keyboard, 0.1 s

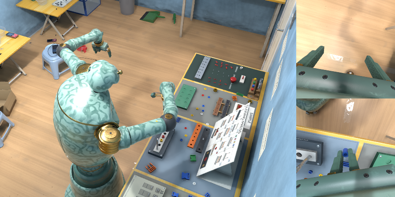R 124 1411 1214, 1 100 1, -1 -1 100, 15. L -332 1382 1763, 9 97 24, 93 0 -38, 110. Base. Camera 1479, 1 73 68, 100 -1 0

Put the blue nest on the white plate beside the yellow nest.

R> a12 r7 s16 q4 x15
